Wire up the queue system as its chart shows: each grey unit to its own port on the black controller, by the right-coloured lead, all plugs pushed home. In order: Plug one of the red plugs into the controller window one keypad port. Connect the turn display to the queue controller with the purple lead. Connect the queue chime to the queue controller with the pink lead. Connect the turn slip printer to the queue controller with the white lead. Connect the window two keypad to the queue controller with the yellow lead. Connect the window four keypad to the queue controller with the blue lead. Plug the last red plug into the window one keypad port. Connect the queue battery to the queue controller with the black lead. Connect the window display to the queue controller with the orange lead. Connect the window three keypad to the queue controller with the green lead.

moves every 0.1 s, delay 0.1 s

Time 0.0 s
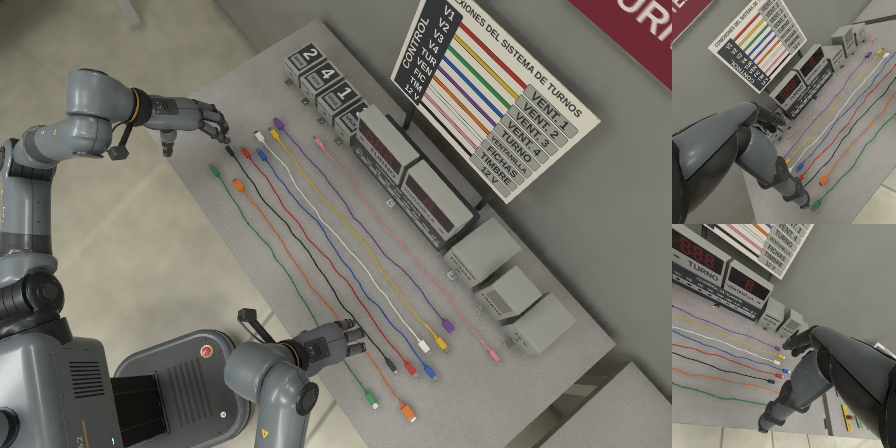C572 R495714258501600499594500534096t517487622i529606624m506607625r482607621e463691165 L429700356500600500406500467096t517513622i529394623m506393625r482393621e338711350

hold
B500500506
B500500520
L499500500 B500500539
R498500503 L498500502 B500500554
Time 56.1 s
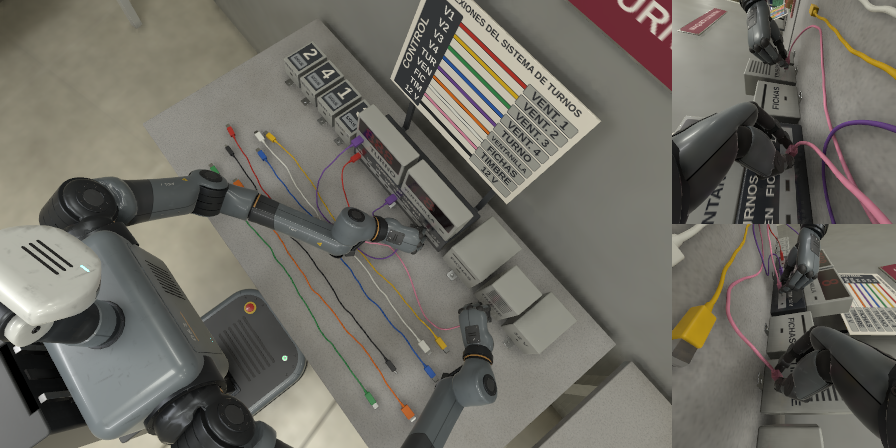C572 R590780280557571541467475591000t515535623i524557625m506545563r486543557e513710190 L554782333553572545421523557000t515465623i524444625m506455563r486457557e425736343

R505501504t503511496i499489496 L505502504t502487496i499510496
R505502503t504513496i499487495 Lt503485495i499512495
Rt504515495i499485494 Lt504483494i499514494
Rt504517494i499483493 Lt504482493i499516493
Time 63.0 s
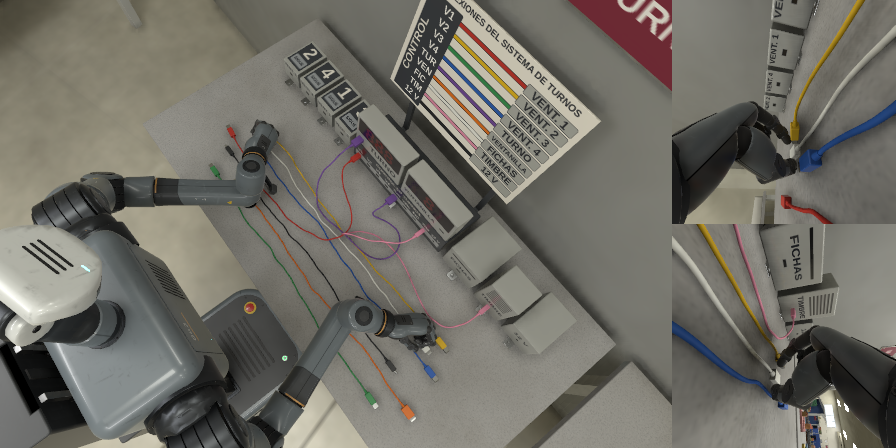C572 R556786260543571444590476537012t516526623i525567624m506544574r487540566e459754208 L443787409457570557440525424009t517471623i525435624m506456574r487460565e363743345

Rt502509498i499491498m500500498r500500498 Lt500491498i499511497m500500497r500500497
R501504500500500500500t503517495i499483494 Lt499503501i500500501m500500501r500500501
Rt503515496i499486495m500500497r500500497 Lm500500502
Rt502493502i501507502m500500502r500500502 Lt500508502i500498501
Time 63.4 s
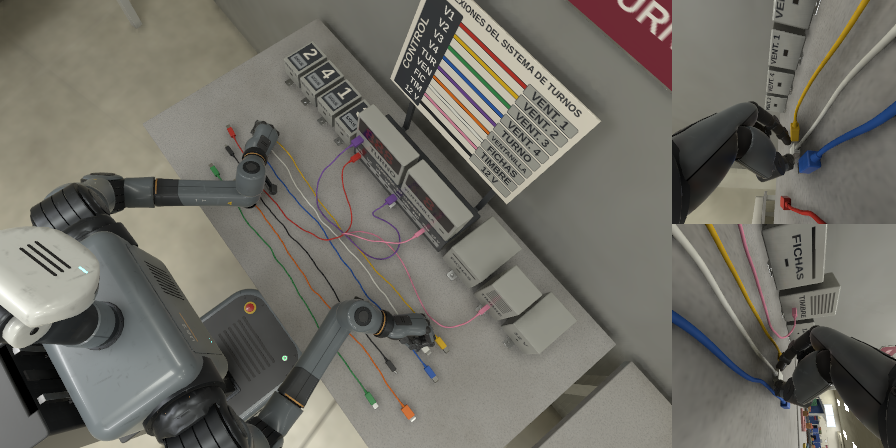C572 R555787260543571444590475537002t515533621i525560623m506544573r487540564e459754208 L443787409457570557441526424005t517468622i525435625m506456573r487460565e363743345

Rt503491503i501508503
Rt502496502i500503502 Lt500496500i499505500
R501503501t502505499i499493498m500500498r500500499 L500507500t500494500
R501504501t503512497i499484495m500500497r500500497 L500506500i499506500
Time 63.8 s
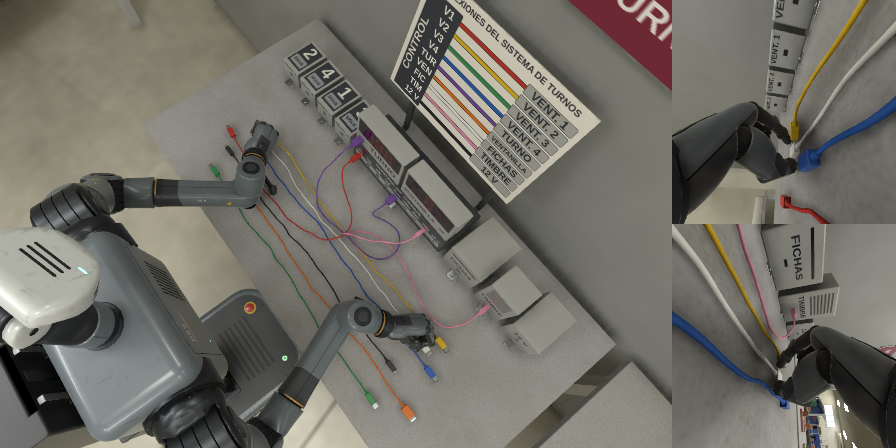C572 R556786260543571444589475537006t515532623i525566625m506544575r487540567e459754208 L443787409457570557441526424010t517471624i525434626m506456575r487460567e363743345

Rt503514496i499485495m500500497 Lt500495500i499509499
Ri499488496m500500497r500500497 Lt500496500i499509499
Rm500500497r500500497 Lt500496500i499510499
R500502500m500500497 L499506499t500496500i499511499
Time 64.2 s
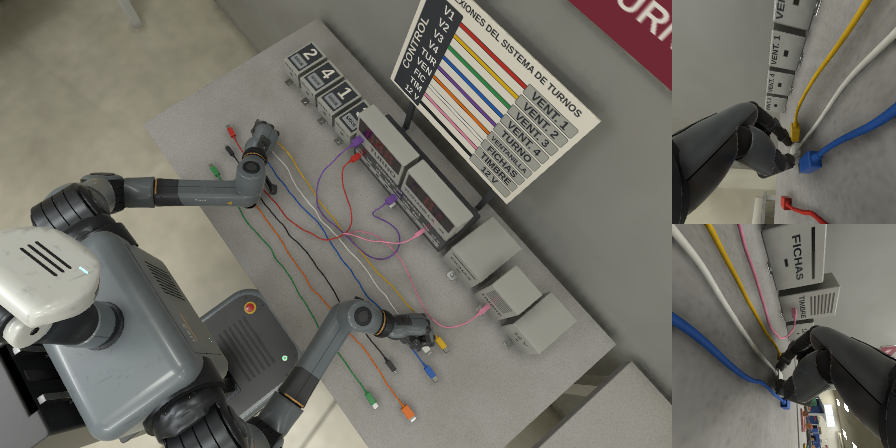C572 R556787260543571444589475537002t515534622i525560624m506544571r487540563e459754208 L443787409458570557441526424002t517465624i525437627m506456575r487460567e363743345

R500499500m500500497r500500497 L499503499t500495500i499512498
R501495500 L499499499t500495500
R501489500m500500497r500500497 L499493499t500495500i499508498
R500485500 L499488499t501496498i499510496r500500499
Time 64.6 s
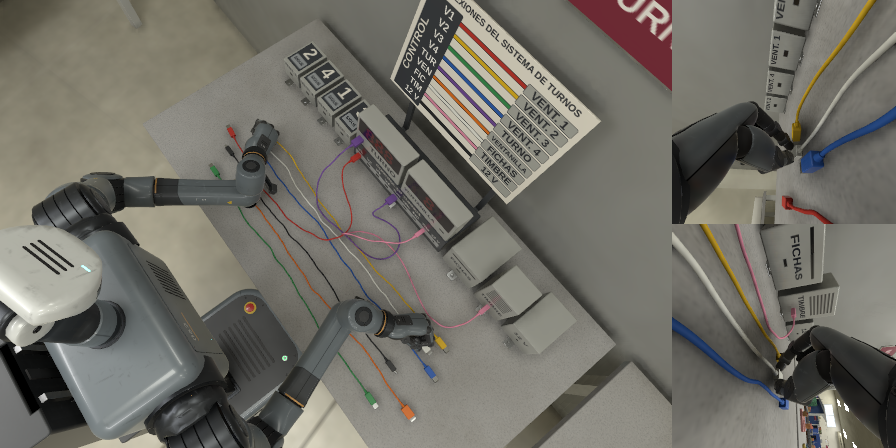C572 R556785260543571444590476537002t515534622i525561624m506544567r487540560e459754208 L443786409457571556440525424000t517460624i524446626m506456575r487460567e363743345

R499485500m500500497r500501498 L499485500t501493497i499510496m500500497r500500497
R500488500 L500487500t501492497i499511496
R500494500 L500493500t501491497i499510497m500500497r500500497
R500498500m500501499r500501499 Lt502490497i499511496m500500497r500500497
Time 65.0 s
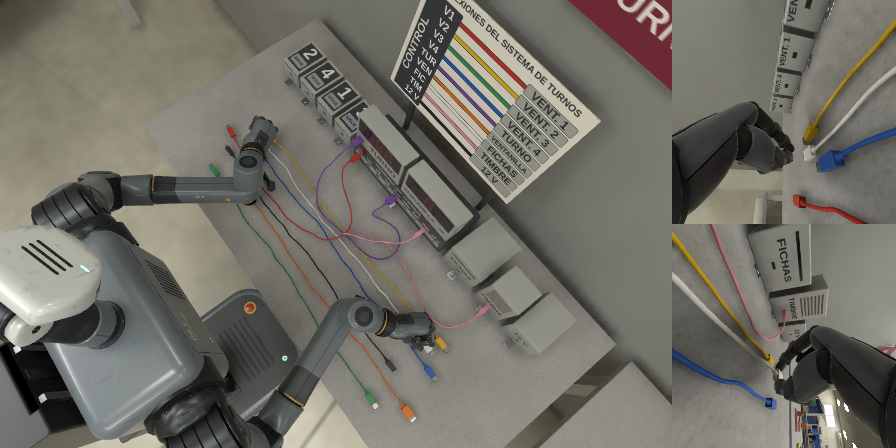C572 R556780260543571444590475537002t515534622i525561624m506544564r487541557e459754208 L443781409457571556440524424000t516459623i524450625m506456572r487460564e362742346

Lt502489496i499512495m500500497r500500497
Lt502490497i499510496m500500497r500500497
Lm500500497r500500497
Lt502498499i500502499m500500497
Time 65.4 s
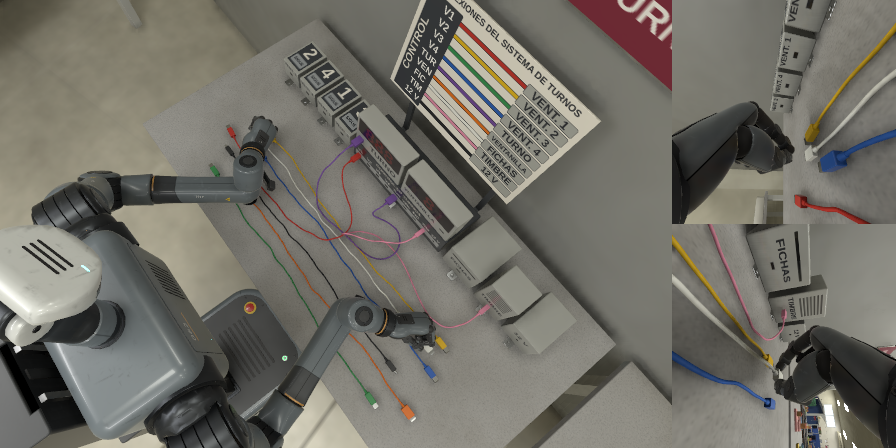C572 R556779260543571444590475537002t515534622i525561624m506545563r487542557e459754208 L443780409457571556440524424000t515459623i524451625m506456569r487460561e362742346

Lt502499500i500501500m500500498r500499499
Lt501498499m500500502r500499502
Lt501498499i500501499
L500499498500501500500t501505500i501494501m500500504r500500504
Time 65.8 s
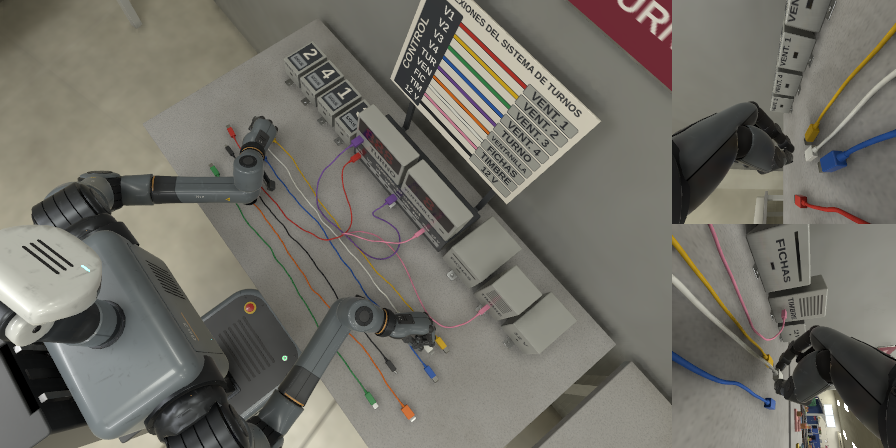C572 R556779260543571444590475537002t515534622i525561624m506545563r487542557e459754208 L443780409457571556440524424000t516460623i524449625m506456568r487459560e362742346

L500499498500502500500t501515500i502483501m500500505r500501505
L500500498t501520501i502479501m500500505r500501505
Lt500515500i502484500m500500504
hold
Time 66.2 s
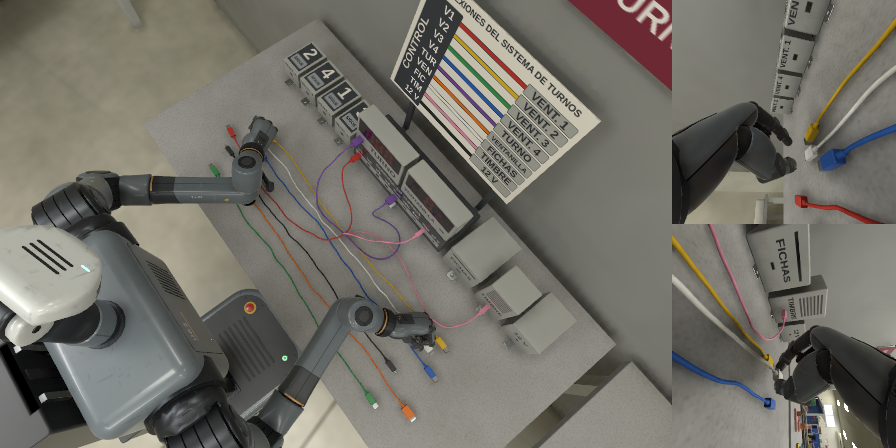C572 R556779260543571444590475537002t515534622i525561624m506545563r487542557e459754208 L443780408458571557439524425014t517475624i525433626m506456573r487460566e361742346

Lt500502500i500498499
hold
hold
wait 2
L500505500t501494500i500504500
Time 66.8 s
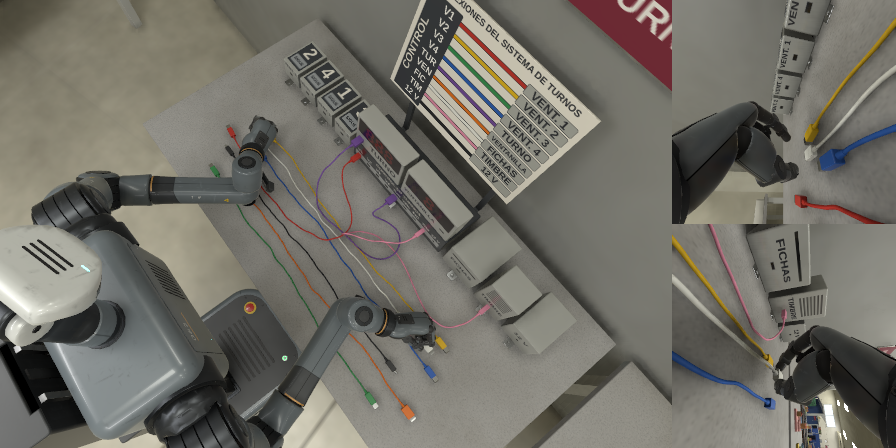C572 R556779260543571444590475537002t515534622i525561624m506545563r487542557e459754208 L443780408458571557439524425020t516479624i526429625m506456575r487460566e361742346

L501511500t500494500
L501515500i499504500e502500501
L501516500t500496499
L500514500t501492498i500507498m500500498r500500498
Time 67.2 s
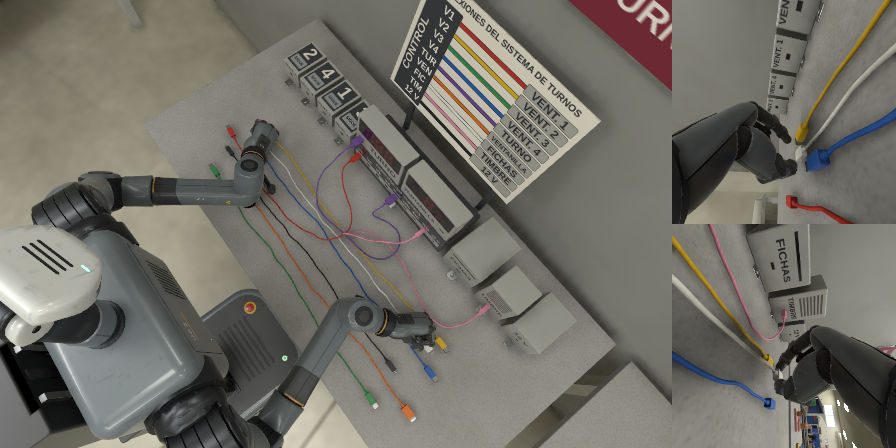C572 R556779260543571444590475537002t515534622i525561624m506545563r487542557e459754208 L443785408458571557439524425013t517474624i525433625m506456575r487460566e362742346

L500511500t500499500i500501500m500500501r500500501
Lt500496499i499505499m500500499r500500499
L500509498t500494499i499509498m500500497r500500497
Lt500503500i500501500m500500501r500500501
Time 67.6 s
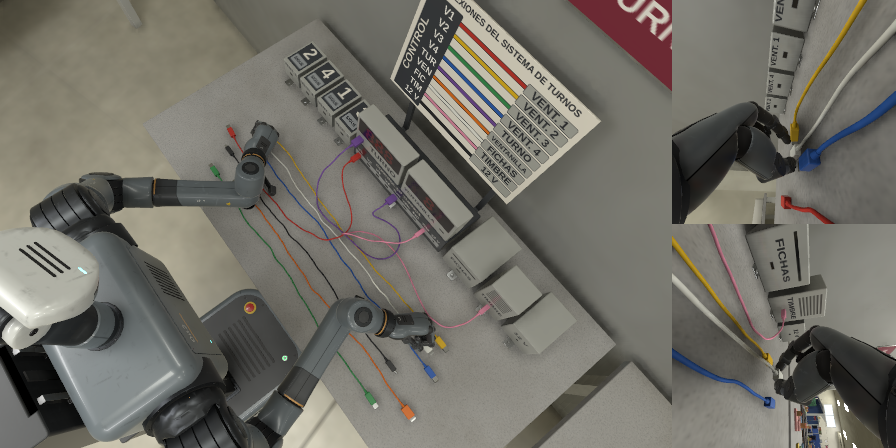C572 R555779260543571444590475537002t515534622i525561624m506545563r487542557e459754208 L443787409458570558440526425008t517469623i525433625m506456574r487460566e362742345

L500509499498501501500m500500502
Li500500501
Lt500500501i500501501
L500507499t500497501i500504501
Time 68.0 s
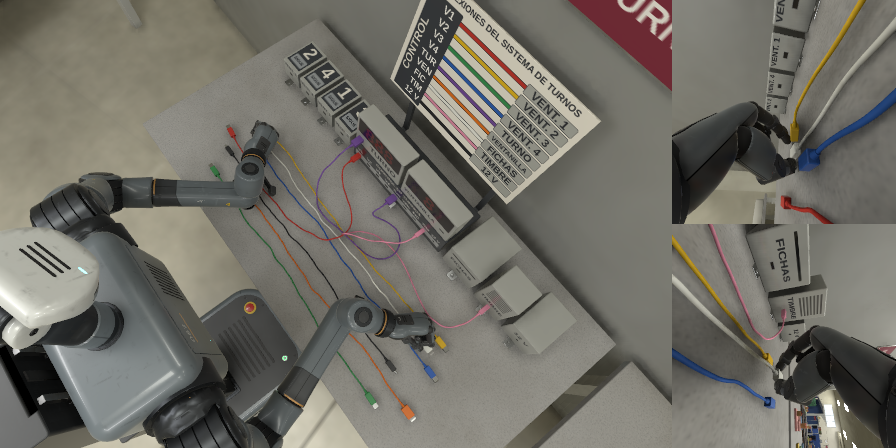C572 R555779260543571444590475537002t515534622i525561624m506545563r487542557e459754208 L443787409459570558439527425011t517472623i525433625m506456575r487460567e362742345

L500506499i500506500
Lt500495500i499508499
Lt500495500i499509499
Lt500495500i499509499
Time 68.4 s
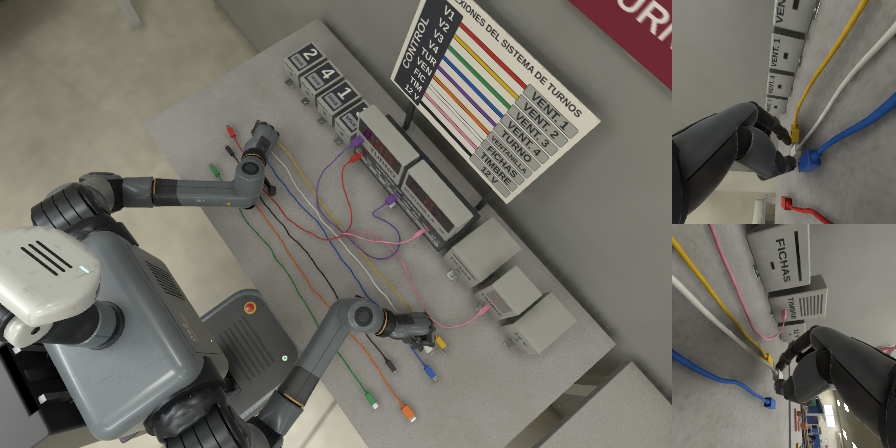C572 R556779260543571444590475537002t515534622i525561624m506545563r487542557e459754208 L443787409458570558439526425006t517468624i525435626m506456575r487460567e362742345

Lt500496500i499510499
L499504499t500495500i499511499
L499500499t500495500i499512498
L499495499t500495500i499512498
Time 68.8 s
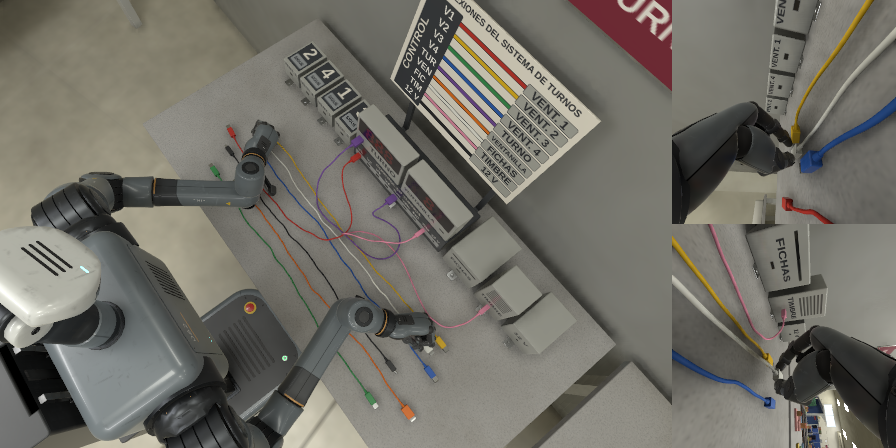C572 R556779260543571444590475537002t515534622i525561624m506545563r487542557e459754208 L444786409459570558439526425000t517463624i525439627m506456575r487460567e362742346

L499490499t500499499r500500499
L499486500t500494498i499509497m500500498r500500498
L499486500t501488495i499515494m500500497r500500497
L500492500r500500497
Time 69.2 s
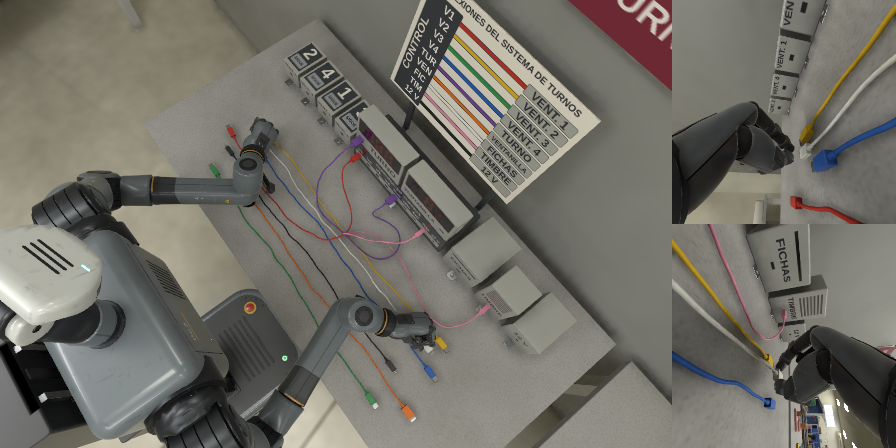C572 R556779260543571444590475537002t515534622i525561624m506545563r487542557e459754208 L443782408458570557438524425000t517460623i524450625m506456574r487460566e361742346

Lt501496499i500504499m500500497r500500497
L500500500m500500497r500500497
Li500503499m500500497r500500497
Lt501497499i500502499m500500497r500499498
Lm500500499r500499500
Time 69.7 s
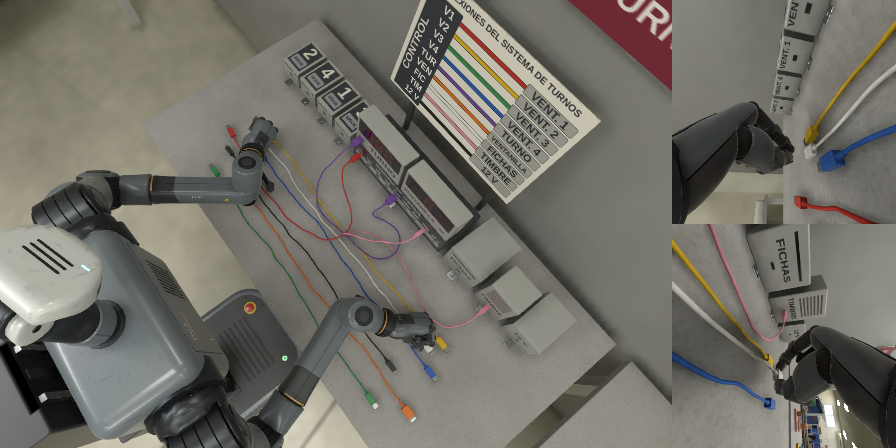C572 R556779260543571444590475537002t515534622i525561624m506545563r487542557e459754208 L443780408458571557439524425000t516460623i524450625m506456570r487460562e361741346

Lm500500501
Lt501497499i500499500m500500502r500500502
Lm500500503r500501502
Lr500501503
Lm500500502
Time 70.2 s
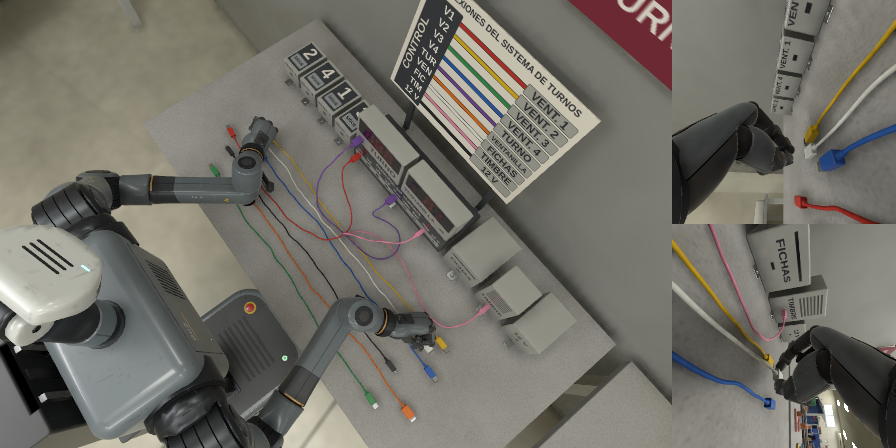C572 R556779260543571444590475537002t515534622i525561624m506545563r487542557e459754208 L443780408458571557439524425000t515462624i524452624m506456571r487460563e361741346

hold
hold
hold
hold
hold
hold
hold
Li500498500
Lt500497499
hold
hold
Lt501497499
hold
Lr500500499
Lt501496499i500499500m500500499
hold
hold
Lt501497499
hold
hold
hold
hold
Lr500499499
Lm500500499
hold
hold
hold
Li500498500
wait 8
L501499500500501500500t500499499i500496501
L502499500t500508500i501487502m500500502r500501502
L502500500500501500500t500517500i502478503m500500504r500501503
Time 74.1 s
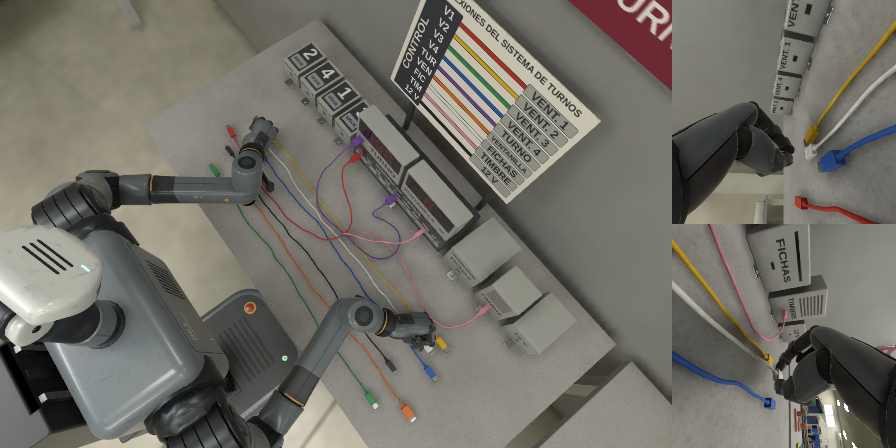C572 R556779260543571444590475537002t515534622i525561624m506545563r487542557e459754208 L443780408459571558438524425000t515462623i524451624m506456571r487459563e361741346

L501500501500501500500t501519500i502479501r500501504
L500499501500501500500t501513500i502481500
Li501487498m500500501
Lt501501500i501495498
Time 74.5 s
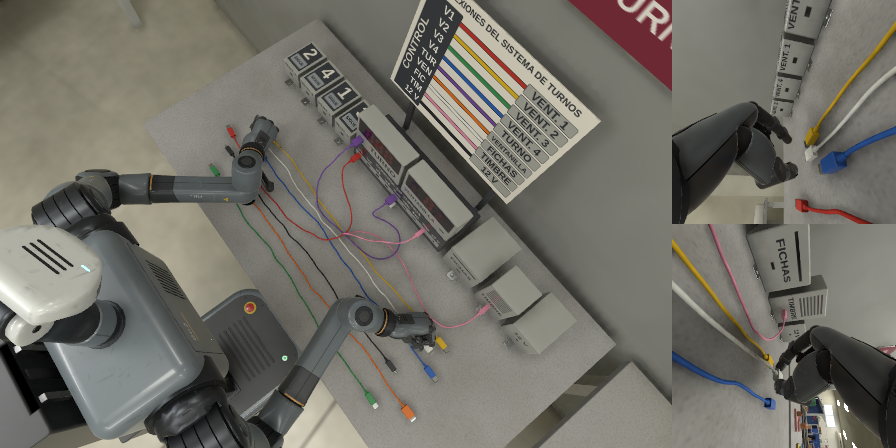C572 R556780260543571444590475537002t515534622i525561624m506545563r487542557e459754208 L444780409459571558437524426021t516480623i526429627m506456574r487460567e361741346

Li500500499
hold
Li500501500
Lt500499501i500501500
Li500501500
L500501500t501498500i500504499
L500506500t500494500i499506500
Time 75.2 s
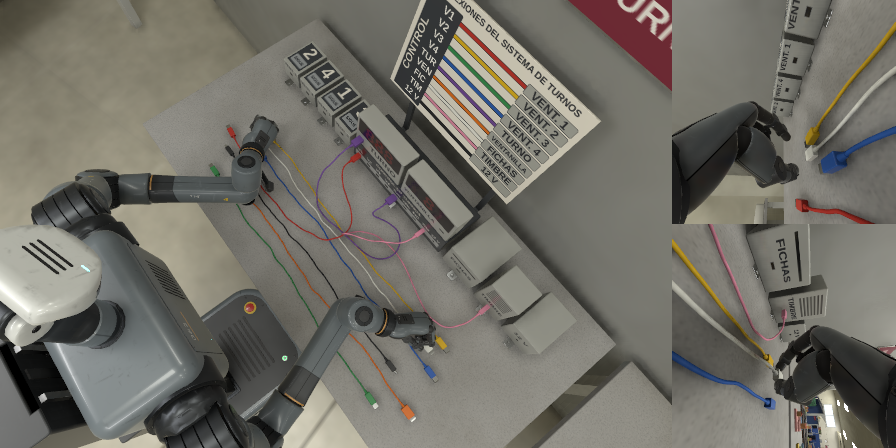C572 R556779260543571444590475537002t515534622i525561624m506545563r487542557e459754208 L444780409459571558437524426022t516480624i526427625m506456575r487460567e361741346

L501512499
L501516499
L500516500t501496499i500505499r500500499
L500514500t500499500i500501500
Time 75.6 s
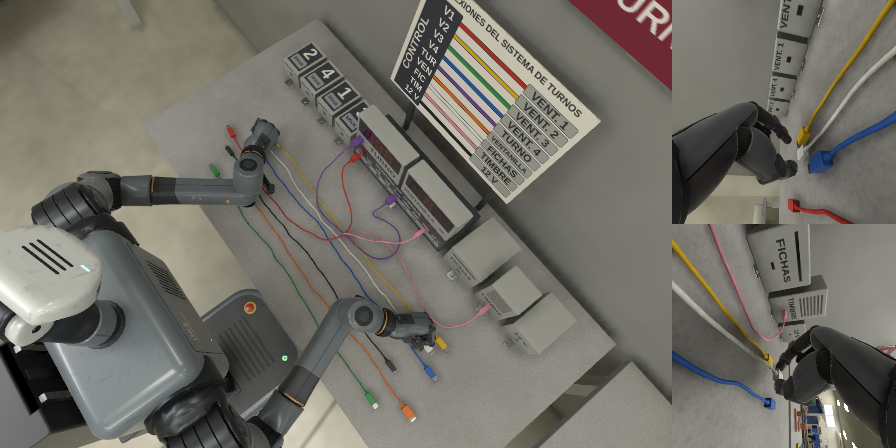C572 R556779260543571444590475537002t515534622i525561624m506545563r487542557e459754208 L444785408459571558437524426013t516475624i525433625m506456575r487460567e361742346

L500511500e501500502
L500511499i500499500
L500511499r500500501
Ri499490497r500501500 L501510499497501501500
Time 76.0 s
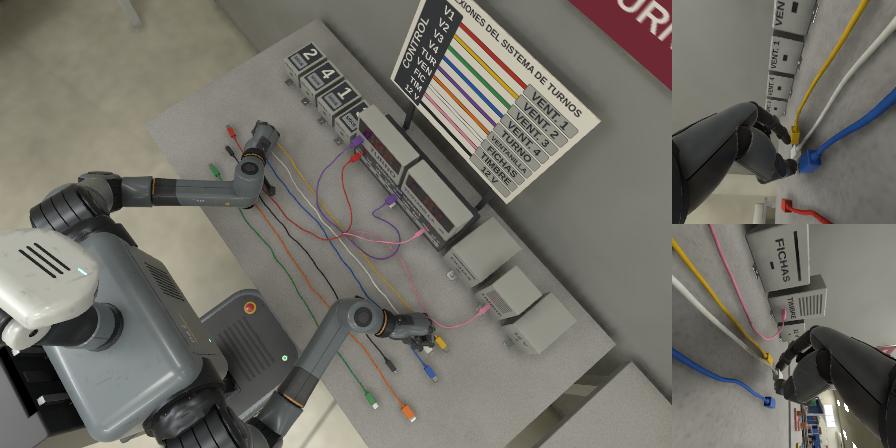C572 R555779260543571444590475537002t515534622i525561624m506545563r487542557e459754208 L444787409460570559438526426012t517474624i525433625m506456575r487460566e362742346

R502501501
Rt503513496i499489496
Lt500495500i500503500
L501508499t500494500i499504500
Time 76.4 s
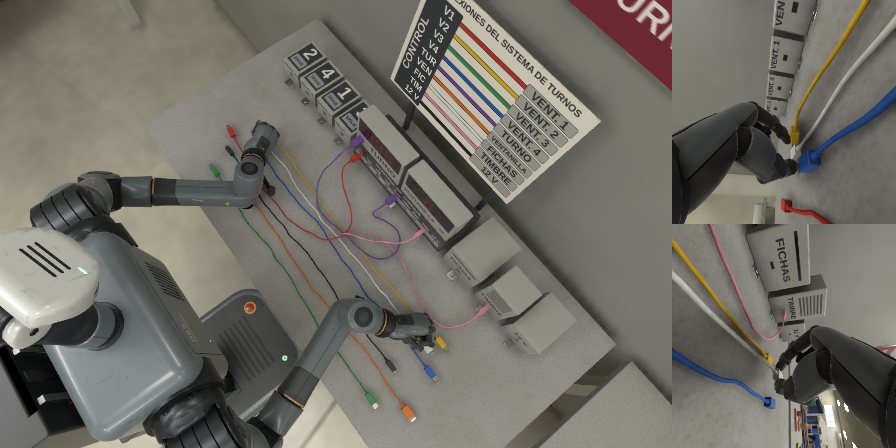C572 R555779260543571444590475537002t515535622i525561624m506545563r486543557e459755208 L444787409460570559438527427012t517474624i525433625m506456575r487460567e362742346

hold
L501508499t500495500i499505500
R500500502 L500508499t500495500i499505500
Lt500495500i499506500
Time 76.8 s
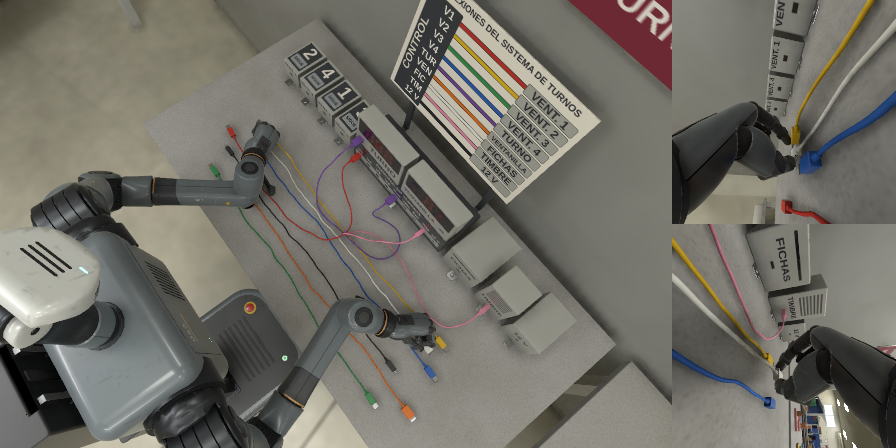C572 R556779260543571444590475537002t515535622i525561624m506545563r486543557e459755208 L444786409460570559437526427006t517468624i525435625m506456575r487460567e362742346

L500507498t500495500i499507500
L500504498t500495500i499508499
L500500499t500495500i499510499
L499495499t500496500i499511499
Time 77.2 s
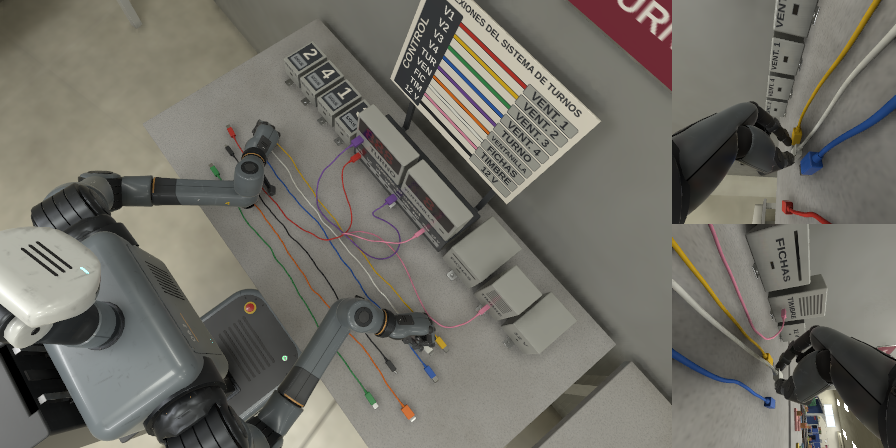C572 R555779260543571444590475537002t515535622i525561624m506545563r486543557e459755208 L444786409460570559437526427000t517462624i525437627m506456575r487460567e362742346

L498490500i499510499
L499486500t500496499i499507498r500500499
R500500500 L499487500t501493498i500508497m500500499r500500498
L499493500t501491497i499509496m500500497r500500497
